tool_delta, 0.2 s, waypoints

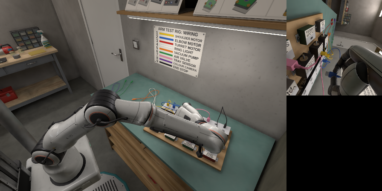R 227 594 589, 45 46 76, -83 -9 55, 1, tips 23 51 154, 26 81 157, 9 64 88, -14 61 80, -31 59 72. Base. Camera 731, -4 60 80, 100 7 0

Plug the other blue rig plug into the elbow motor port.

R509500504501501499499t503518491i503482490m500500500r499500500l501500500 B500500500
